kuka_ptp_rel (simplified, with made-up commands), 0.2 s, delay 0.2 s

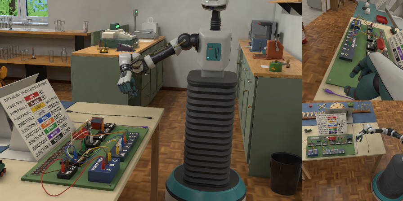R joints 19 58 104 67 -68 30, 524 -406 938, 7 42 -91, 99 -15 1, 11, tips 15 29 125, 15 65 126, 6 44 74, -10 40 66, -21 39 60. Torso joints 294. Base. Camera 2334 17 1416, -95 -17 -26, -18 98 2

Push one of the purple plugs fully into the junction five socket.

PTP_REL {A1 -1.11, A2 -6.16, A3 -0.88, A4 -5.47, A5 0.24, A6 -1.85}
GRIP(9.3)
